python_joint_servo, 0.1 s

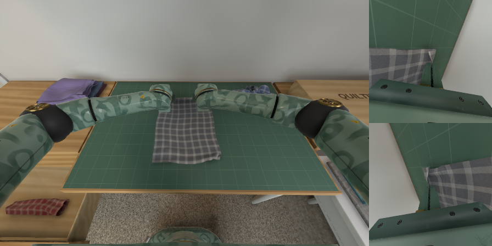R joints 84 19 -93 79 47 -73 11, 689 -76 832, 74 0 -67, -67 1 -74, 2. L joints 81 20 -90 81 46 -74 8, 686 83 831, 74 -1 -67, 67 -1 74, 2. Torso joints 254. Base. Head 0 52. Camera 178 0 1282, 62 0 -78, 0 -100 0
right.servo_j([1.461, 0.323, -1.629, 1.384, 0.820, -1.274, 0.190])
right.gripper.move(0.002)
left.servo_j([1.419, 0.350, -1.572, 1.412, 0.795, -1.290, 0.148])
left.gripper.move(0.002)
torso.move(0.254)
base.move(0.000, 0.000, 0.000)
head.move(0.002, 0.901)

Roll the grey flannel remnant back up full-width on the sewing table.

right.servo_j([1.447, 0.323, -1.635, 1.381, 0.757, -1.260, 0.217])
right.gripper.move(0.000)
left.servo_j([1.405, 0.349, -1.578, 1.412, 0.732, -1.278, 0.177])
left.gripper.move(0.000)
head.move(0.002, 0.902)
